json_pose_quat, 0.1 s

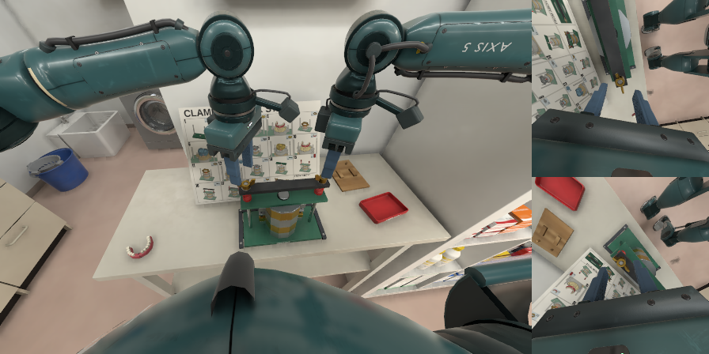R 380 -179 244, 1 0 -100, -87 49 -1, 46. L 384 5 245, 0 0 -100, -89 47 0, 46. Base. Head -7 46. Camera 110 -10 501, 69 -9 -72, -12 -99 0
{"right": {"position": [0.380, -0.179, 0.244], "rotation": [0.003, -0.504, 0.864, -0.002], "gripper": 0.046}, "left": {"position": [0.384, 0.005, 0.245], "rotation": [0.002, -0.517, 0.856, 0.000], "gripper": 0.046}, "base": [0.000, 0.000, 0.000], "head": [-0.124, 0.797]}

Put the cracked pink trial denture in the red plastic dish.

{"right": {"position": [0.364, -0.205, 0.270], "rotation": [0.002, -0.504, 0.864, -0.002]}, "left": {"position": [0.382, 0.036, 0.255], "rotation": [0.002, -0.614, 0.789, 0.000], "gripper": 0.071}, "head": [-0.121, 0.797]}
